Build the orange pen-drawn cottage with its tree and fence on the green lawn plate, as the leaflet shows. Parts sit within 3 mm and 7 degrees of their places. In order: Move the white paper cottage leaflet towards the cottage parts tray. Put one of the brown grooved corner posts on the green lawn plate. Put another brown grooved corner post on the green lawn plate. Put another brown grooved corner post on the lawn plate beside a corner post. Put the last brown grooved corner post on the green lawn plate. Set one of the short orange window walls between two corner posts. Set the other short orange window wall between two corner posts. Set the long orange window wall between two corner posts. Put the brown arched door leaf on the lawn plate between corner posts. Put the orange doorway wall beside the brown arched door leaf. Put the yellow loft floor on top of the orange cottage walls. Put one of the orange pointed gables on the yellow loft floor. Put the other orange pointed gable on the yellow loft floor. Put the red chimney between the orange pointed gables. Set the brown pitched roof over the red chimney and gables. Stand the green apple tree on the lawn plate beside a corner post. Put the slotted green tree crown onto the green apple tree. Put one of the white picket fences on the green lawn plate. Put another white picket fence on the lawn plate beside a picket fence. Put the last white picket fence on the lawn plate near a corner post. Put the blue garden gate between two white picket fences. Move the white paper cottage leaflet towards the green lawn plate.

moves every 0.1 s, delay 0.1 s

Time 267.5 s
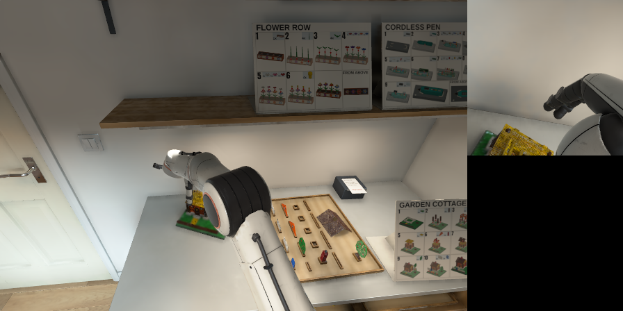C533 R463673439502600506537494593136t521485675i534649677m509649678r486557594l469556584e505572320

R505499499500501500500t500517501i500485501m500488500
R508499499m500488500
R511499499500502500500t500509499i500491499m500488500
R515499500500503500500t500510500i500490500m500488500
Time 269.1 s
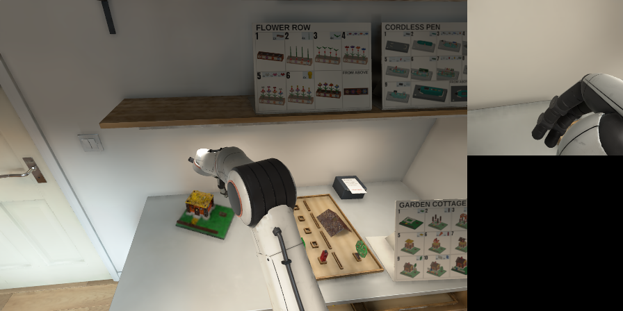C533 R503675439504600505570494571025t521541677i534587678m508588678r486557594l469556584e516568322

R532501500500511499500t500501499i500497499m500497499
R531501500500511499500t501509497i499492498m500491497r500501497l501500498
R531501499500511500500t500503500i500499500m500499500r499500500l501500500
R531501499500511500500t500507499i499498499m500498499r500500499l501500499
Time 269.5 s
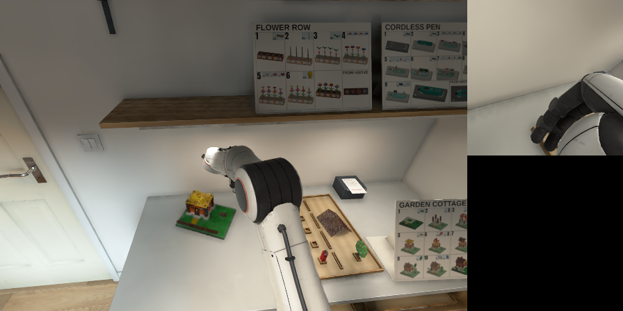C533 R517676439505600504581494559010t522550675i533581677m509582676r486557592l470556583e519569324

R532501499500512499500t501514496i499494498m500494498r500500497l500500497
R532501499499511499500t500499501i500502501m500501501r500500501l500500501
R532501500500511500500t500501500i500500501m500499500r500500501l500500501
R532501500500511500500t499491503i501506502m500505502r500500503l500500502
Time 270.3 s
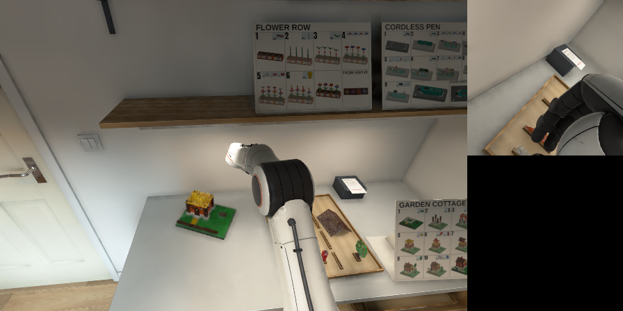C533 R543677439506600502595494530014t521549676i534584678m509584678r486557594l469556584e526572329

R531501499500509500500
R529500500500508499500
R526500500500506499500
R523501499500505499500
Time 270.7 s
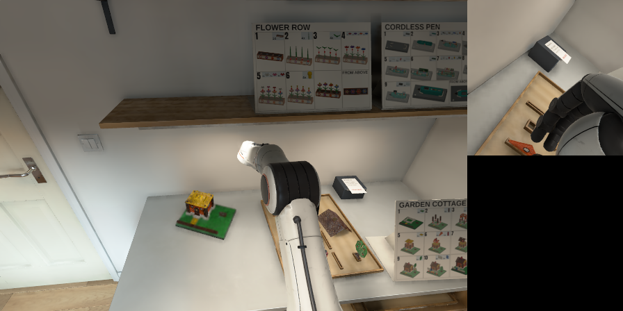C533 R557678439506600501598494517014t521549676i534584678m509584678r486557594l470556584e532576332

R519500499500504500500
R515500499500503500500
R512500499500502499500
R508499499500502499500
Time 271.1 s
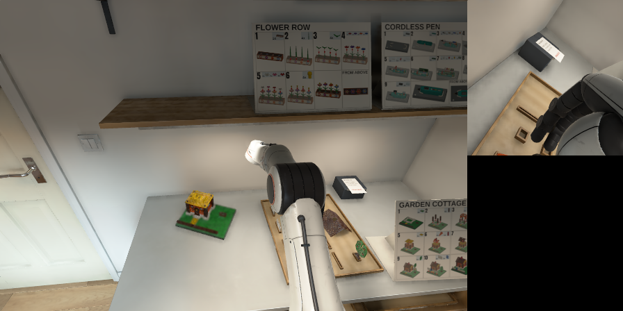C533 R564678439507600501599493512014t521549676i534584678m509584678r486557594l470556584e534577334

R505499499
hold
hold
hold
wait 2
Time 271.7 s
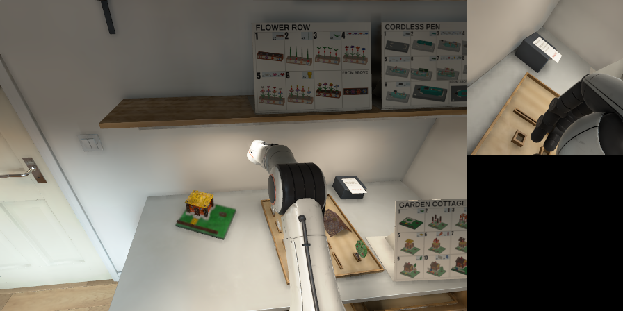C533 R565678439507600500599493511014t521549676i534584678m509584678r486557594l470556584e535577334

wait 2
R500503499
R500507499
R500514499
R501519499
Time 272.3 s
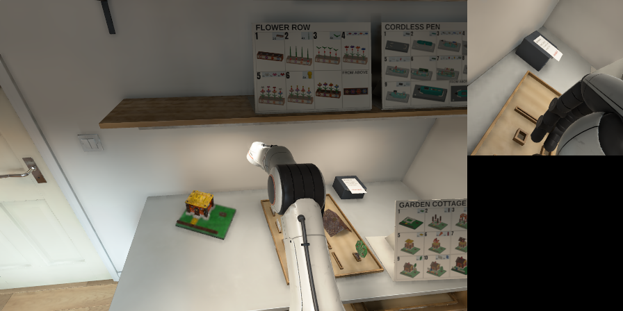C533 R565681439507600500599493511014t521549676i534584678m509584678r486557594l470556584e535578334

R501527498
R501531498501499500500
R501529499
R501522499
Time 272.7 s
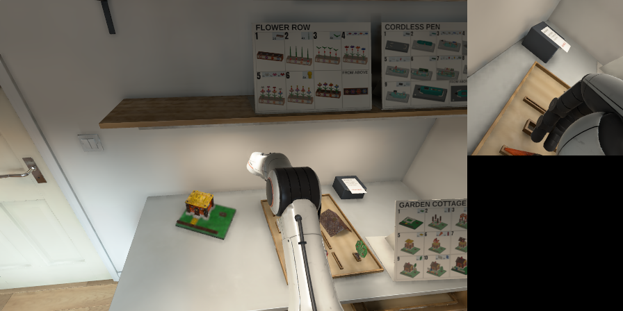C533 R565693439507600501599493512014t521549676i534584678m509584678r486557594l470556584e535582337

R500515499
R500509499
R500503499
hold
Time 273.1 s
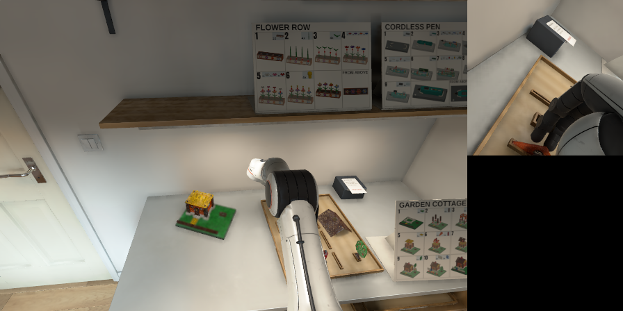C533 R566699439507600501599493512014t521549676i534584678m509584678r486557594l470556584e535586339

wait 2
Rt500504500i500494499m500496500
Ri500494499
Ri500495500m500495500
Rt500503500i500496500m500495500
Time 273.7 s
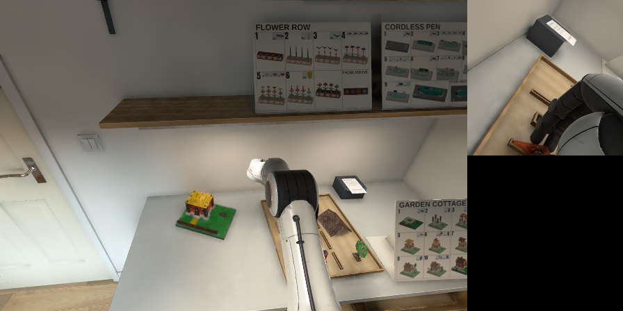C533 R566699439507600501599493512008t522551676i534580678m509581678r486557594l470556584e535586339

Rt500503500i500496500m500495500
Rt500503500i500495500m500495500
Rt499500500i499500500m501500500
Rt501511496i498496498m500496497r500500498l500500498
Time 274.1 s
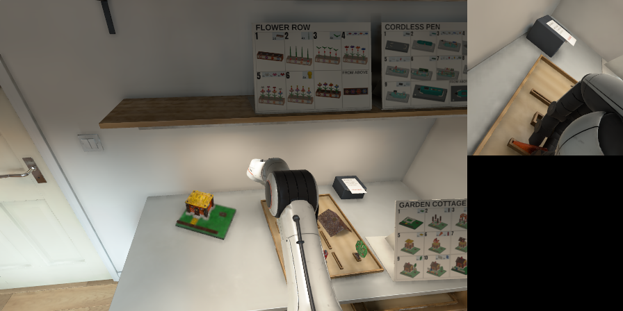C533 R566699439507600501599493512001t522553677i534575678m509575678r486557594l470556584e535586339

Rt502522492i498492496m499491495r500500496l500500496
Rt503528489i497487495m499487493r500500496l501500496
Rm499487493r500500496l501501496
Rm499486493r500500496l501501496
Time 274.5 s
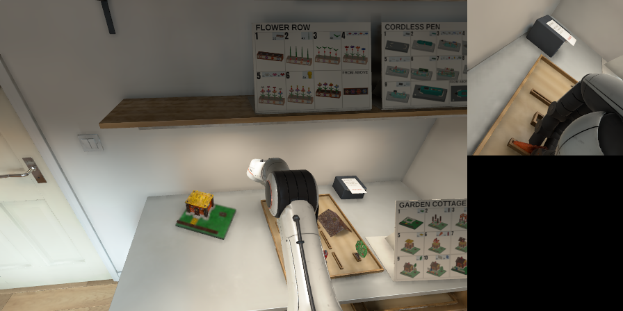C533 R566699439507600501599493512000t521557676i533575678m509575677r486557590l470556581e534586339

R500497499i498487494r500501496
R500493499r500501496l500501497
R499486499500499500500r500501496l500501497
R498478499499497500500
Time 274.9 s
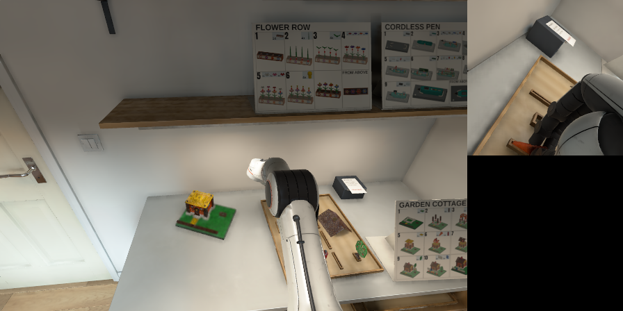C533 R566698439507600501599493512000t522557676i534575677m510575677r486558585l470558576e534584338

R493474499499493500500i496488495r499501497l500501497
R485474500498488500500
R477477500497484500500r499502498l500501498
R473482500496483500500
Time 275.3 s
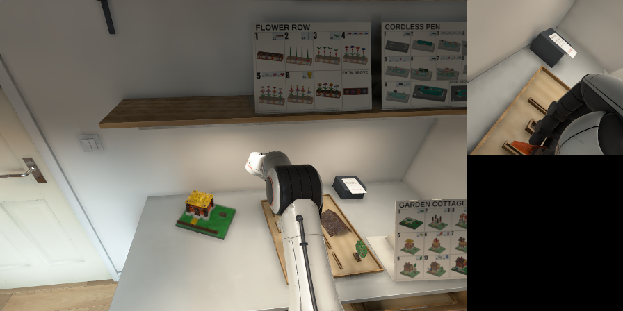C533 R561687439507600500596493526000t522557676i533575677m510575677r486558581l469559573e533576333

R471488500496483500500
R472492501496483501500r500502499
R472494501495482501500
R474495500495482501500
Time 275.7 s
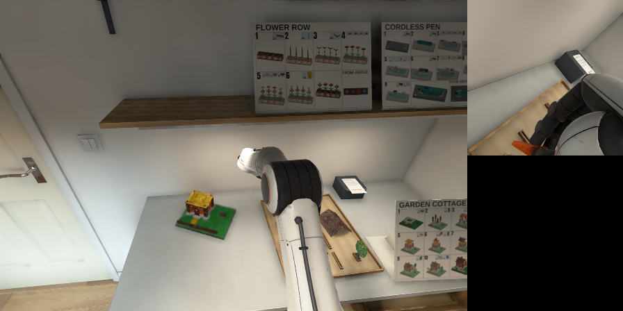C533 R548683439508600495586496551000t522557676i533575677m510575677r486561580l469559572e530572329

R474495500496483502500
R476494500496483503500
R476494500496483503500
R477496500496483503500
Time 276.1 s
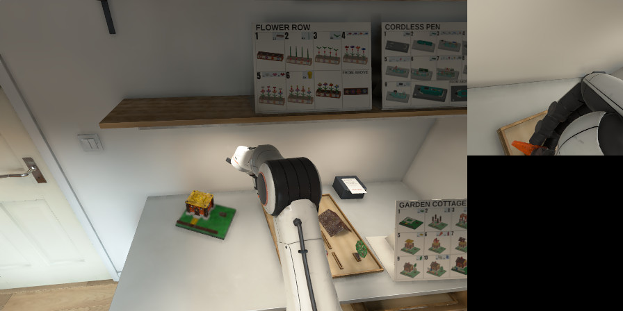C533 R537681439508599489569502572000t522557676i533575677m510575677r486561580l469559572e528569327

R477495500497483503500
R478494500497483504500
R477495500497483504500
R478496500497483504500
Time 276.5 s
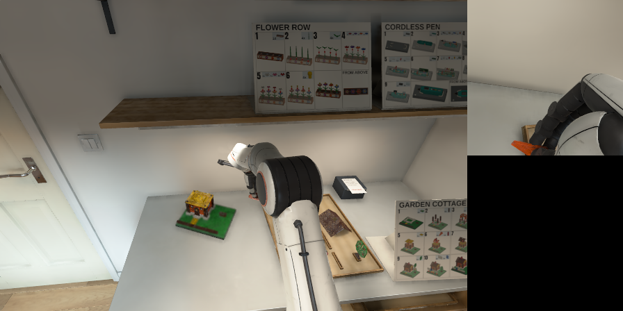C533 R526679439508599486548509588000t522557676i533575677m510575677r486561580l469559572e528568325

R477495500498482505500
R478494500498483506500
R479495500498483506500
R479495500499483505500
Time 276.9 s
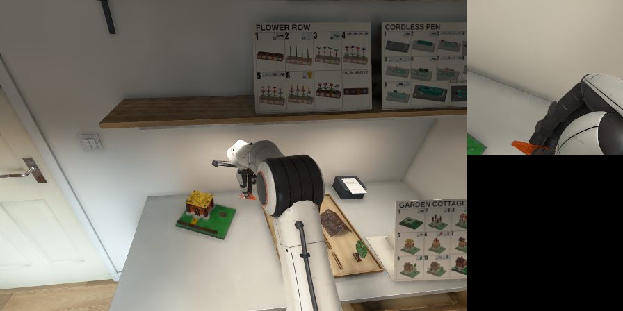C533 R517678439507598484525514596000t522557676i533575677m510575677r486561580l469559572e528567324

R479495499500483506500
R478495499500483506500
R479495500501483506500
R478495500501483506500
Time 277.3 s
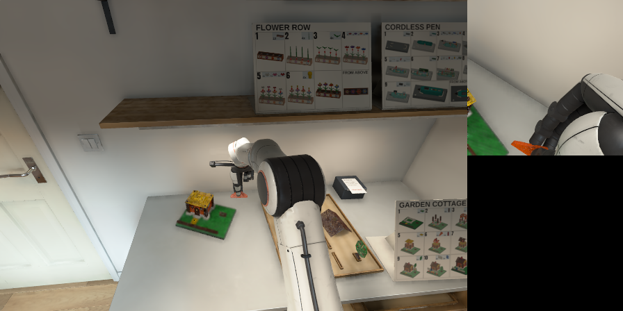C533 R506676440505599484494516599000t522557676i533575677m510575677r486561580l469559572e528567324

R479495499501483506500
R478496499502483506500
R478495499503483506500
R478495499503483505500
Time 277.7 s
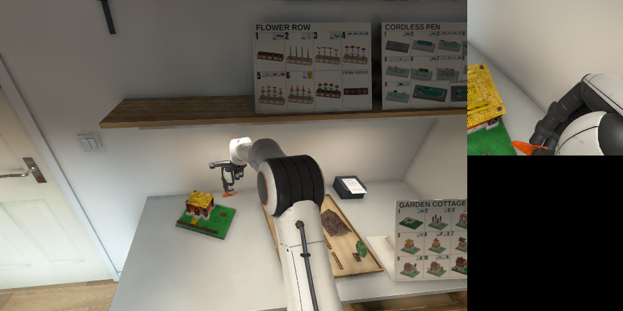C533 R496675440502599487467513594000t522557676i533575677m510575677r486561580l469559572e528567324

R478495499503483505500
R478495499503483505500
R477495499503483505500
R475495498504483505500
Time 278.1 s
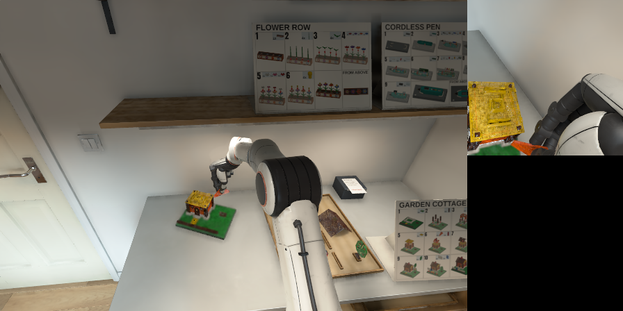C533 R487673440500600492446507584000t522557676i533575677m510575677r486561580l469559572e527569326

R475495498504483505500
R475495498504483504500
R474496499503483503500
R472495499503482503500i498488496
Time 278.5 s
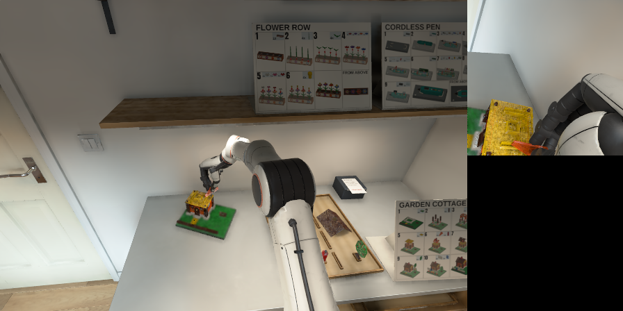C533 R475671440497600498426499567000t522557676i533575677m510575677r486561580l469559572e526572328

R471496499503483503500
R471497499503484503500
R473499499503486502500
R477504499502489502500
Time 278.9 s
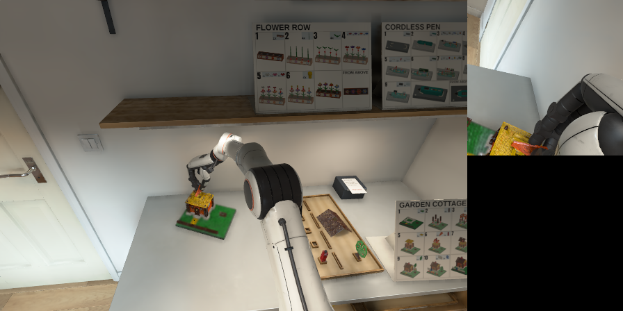C533 R462670440494600502411494545000t522556676i534575678m510575677r486561580l469559572e522579333

R484507499501491502500
R493508499501494501500
R499504499
R501501499
